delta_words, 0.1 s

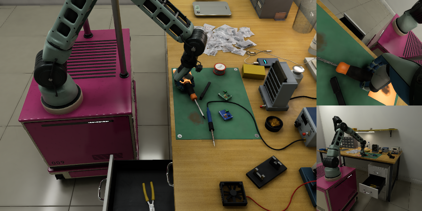R 121 773 817, 42 91 2, -91 42 -2, 26, tips 13 15 104, 18 53 105, 4 54 105, -10 54 103, -24 51 92. Camera 1543, 0 74 68, 100 0 0

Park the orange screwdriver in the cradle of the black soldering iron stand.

R right 0 close 16t503534488i499484493m500492496r500494498l500500500
